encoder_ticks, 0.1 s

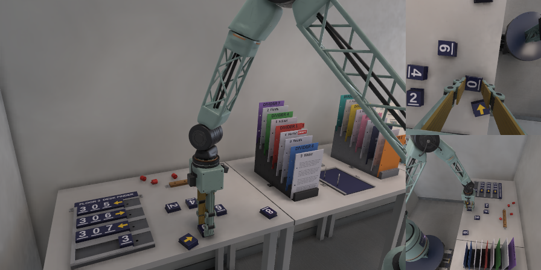R joints -22 37 122 0 22 129, 624 240 31, 0 0 -100, -96 28 0, 49. Torso joints 16. Base. Camera -17 749 639, 75 -58 -31, -61 -79 0
1797,2464,3431,2047,2297,3510,49,16,0,0,2048

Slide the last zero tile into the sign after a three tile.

1797,2458,3430,2048,2303,3510,39,16,0,0,2048
